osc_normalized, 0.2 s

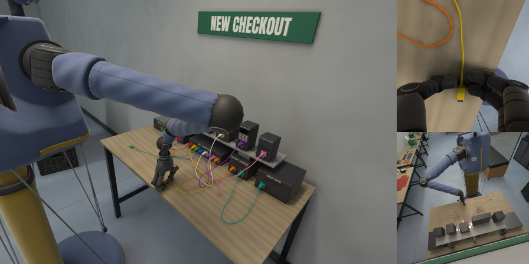R 431 -348 2, 1 0 -100, -99 -16 -1, 21, tips 0 -23 158, 15 20 160, -15 21 160. Base. Camera -145 -1050 787, 68 58 -45, 67 -74 6

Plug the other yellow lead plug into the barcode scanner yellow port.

[-0.001, 0.001, -0.004, 0.000, 0.000, 0.000, 0.97, 0.000, 0.043, -0.017, 0.000, -0.027, -0.013, 0.000, -0.029, -0.013, 0.000, 0.000, 0.000]
